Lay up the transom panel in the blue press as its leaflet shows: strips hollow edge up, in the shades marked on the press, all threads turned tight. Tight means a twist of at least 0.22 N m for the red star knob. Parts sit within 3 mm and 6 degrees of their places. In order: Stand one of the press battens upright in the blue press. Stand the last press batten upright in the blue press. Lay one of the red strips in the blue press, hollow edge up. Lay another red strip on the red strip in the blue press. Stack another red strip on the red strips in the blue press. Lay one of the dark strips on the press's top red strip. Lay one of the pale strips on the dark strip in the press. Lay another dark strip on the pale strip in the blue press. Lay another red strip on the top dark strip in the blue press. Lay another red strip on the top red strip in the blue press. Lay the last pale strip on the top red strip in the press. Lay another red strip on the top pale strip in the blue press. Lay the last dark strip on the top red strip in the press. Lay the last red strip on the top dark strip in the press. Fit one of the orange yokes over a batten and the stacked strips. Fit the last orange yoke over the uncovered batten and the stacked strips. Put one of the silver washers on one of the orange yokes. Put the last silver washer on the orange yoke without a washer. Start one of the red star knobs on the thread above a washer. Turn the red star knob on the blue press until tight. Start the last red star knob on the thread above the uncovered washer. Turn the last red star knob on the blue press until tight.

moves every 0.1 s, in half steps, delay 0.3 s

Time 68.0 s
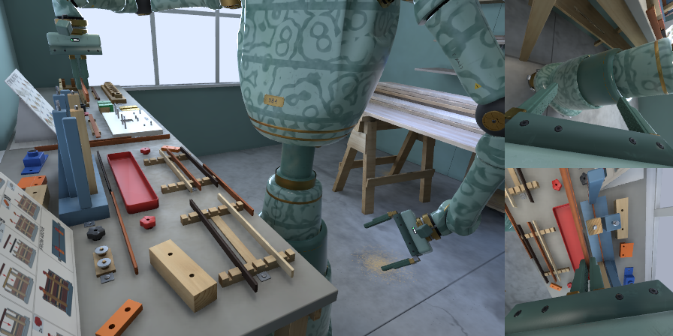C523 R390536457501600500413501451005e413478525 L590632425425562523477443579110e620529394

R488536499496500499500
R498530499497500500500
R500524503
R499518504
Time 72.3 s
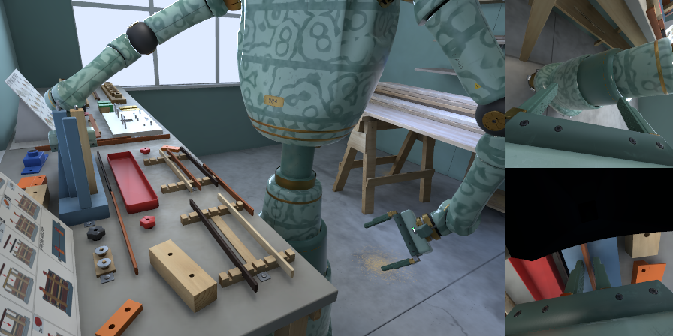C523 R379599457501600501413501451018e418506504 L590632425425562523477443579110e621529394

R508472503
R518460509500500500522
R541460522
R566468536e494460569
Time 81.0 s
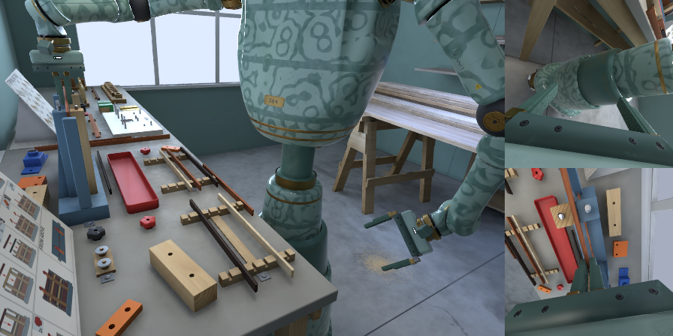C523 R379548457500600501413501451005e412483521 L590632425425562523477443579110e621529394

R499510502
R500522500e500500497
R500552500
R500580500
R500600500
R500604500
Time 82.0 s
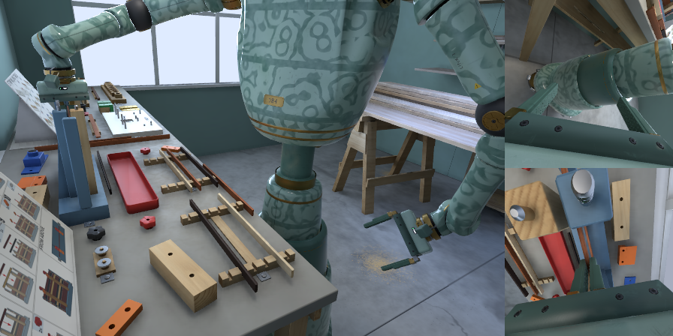C523 R379569457501600501413501451005e413491516 L590632425425562523477443579110e620529394

R502560501
R502536501
R500518500
R500510500
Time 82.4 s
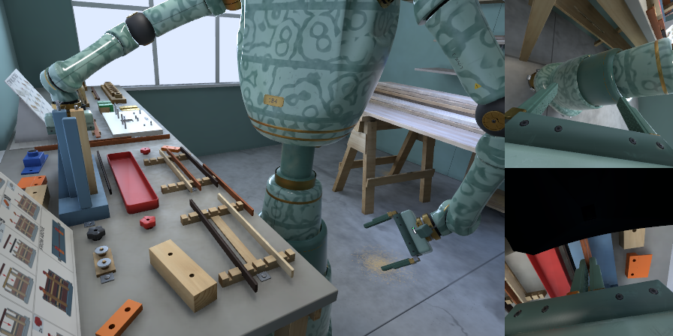C523 R379589457501600501413501451005e416501510 L590632425425562523477443579110e620529394

R500506500
hold
hold
R500500500500500500500
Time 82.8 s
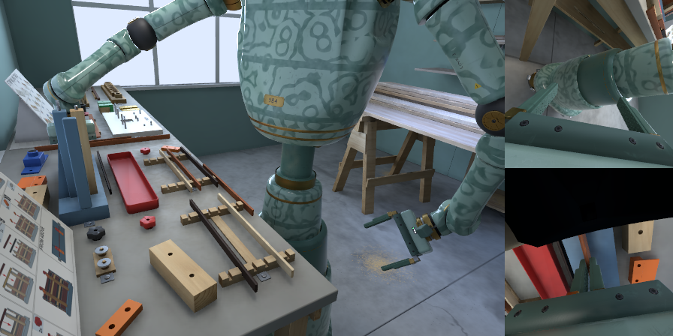C523 R379594457501600500413500451005e417503508 L590632425425562523477443579110e620529394

hold
hold
hold
hold
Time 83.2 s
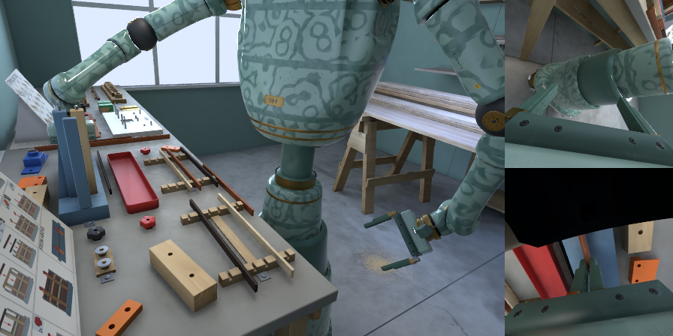C523 R379594457501600500413500451005e417503508 L590632425425562523477443579110e620529394

hold
hold
hold
R500500500500500500513
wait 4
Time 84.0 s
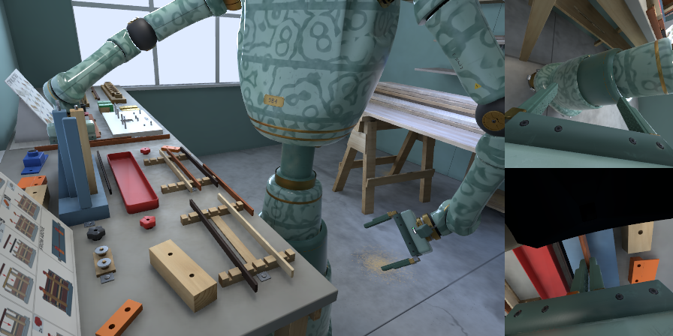C523 R379594457501600500413500451013e417503508 L590632425425562523477443579110e620529394

hold
R500496500
R500490503502500501500
R506474505
R514460508500500500522
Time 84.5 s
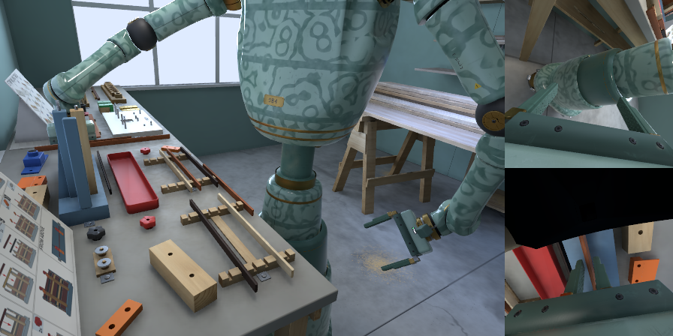C523 R379594457501600500413500451018e417503508 L590632425425562523477443579110e620529394

R535458520
R559464531
R580474540
R591484536
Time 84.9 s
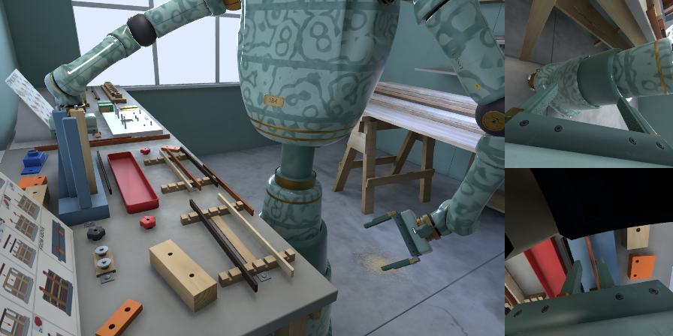C523 R381588459500600500413500451039e416500512 L590632425425562523477443579110e620529394

R595490511
R599494484
R596498461
R595498447
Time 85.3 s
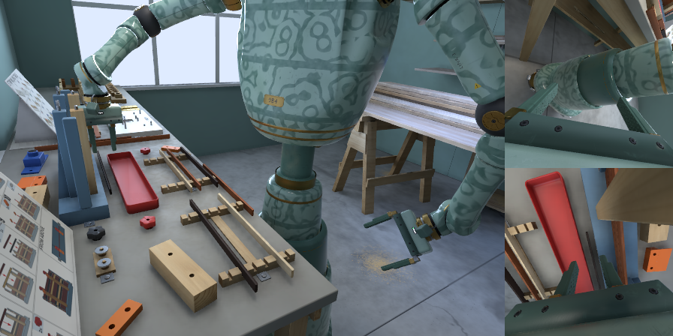C523 R398583466499600500413500451040e417494525 L590632425425562523477443579110e620529394

R591500436
R587500431
R584502429
R581502426
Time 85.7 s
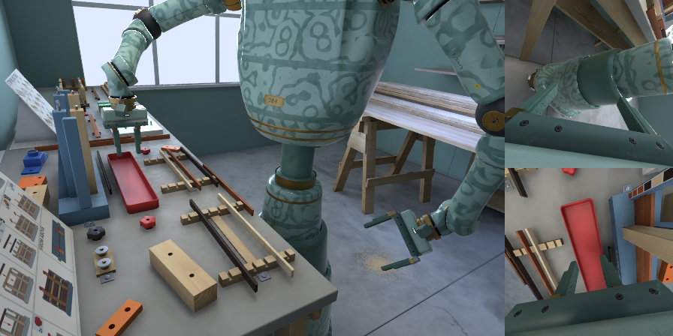C523 R418582457500600500413500451040e417496524 L590632425425562523477443579110e620529394

R581500426e507534419
R581500426
R581500426
R581502426
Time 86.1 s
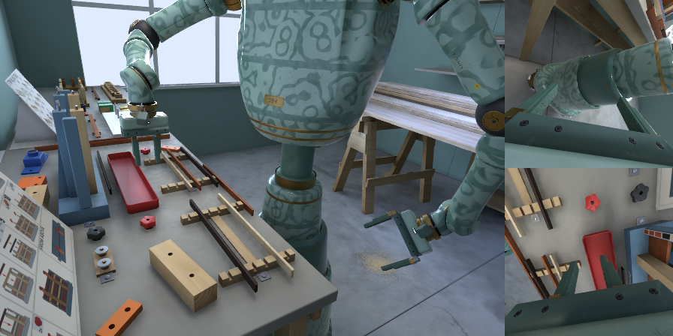C523 R436583442500600500413500451040e418505510 L590632425425562523477443579110e620529394

R581502426
R581500426
R581500426
R581500426
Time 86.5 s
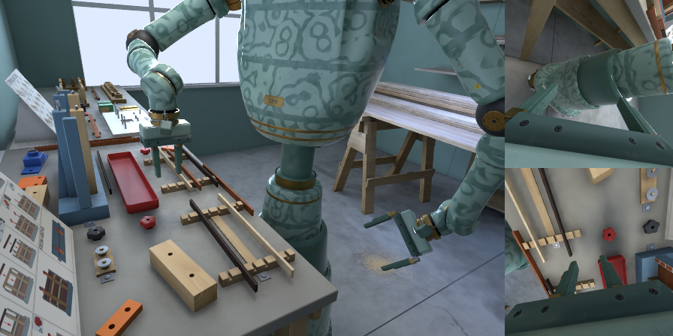C523 R453583427500600501413500451040e422511492 L590632425425562523477443579110e620529394

R581500426500500500500
R580500428
R573502433
R564502441
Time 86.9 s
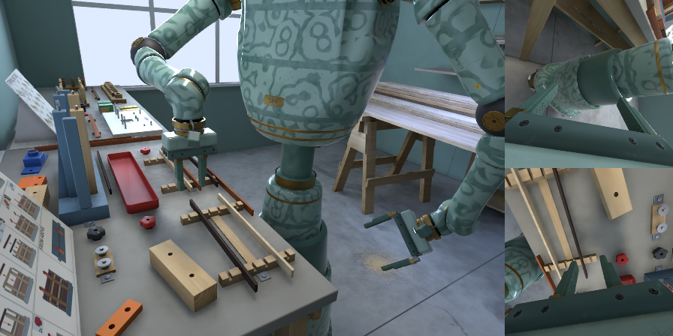C523 R470584411500600501413500451040e431516473 L590632425425562523477443579110e620529394

R545500459
R524498479
hold
R501500498
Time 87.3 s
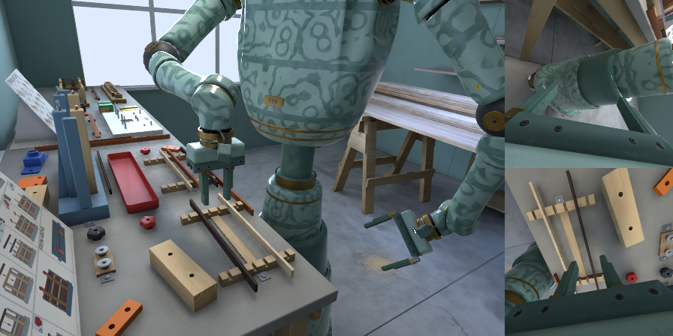C523 R485584397500600501413500451040e444517457 L590632425425562523477443579110e620529394

hold
hold
hold
hold
R500508500500500500478
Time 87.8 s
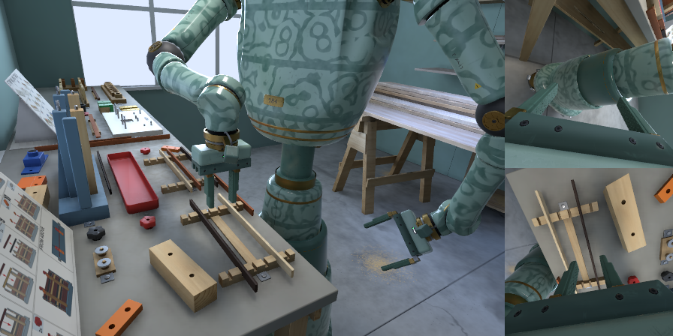C523 R487584395500600501413500451040e447517454 L590632425425562523477443579110e620529394

R500518500
R500538500
R500556500
R501566498
R503566500
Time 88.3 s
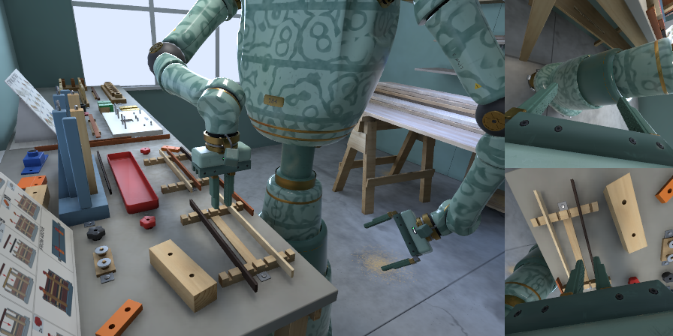C523 R487586395499600501413500451018e448518454 L590632425425562523477443579110e621529394

R501558498
R500552500
R500544500
R499536502
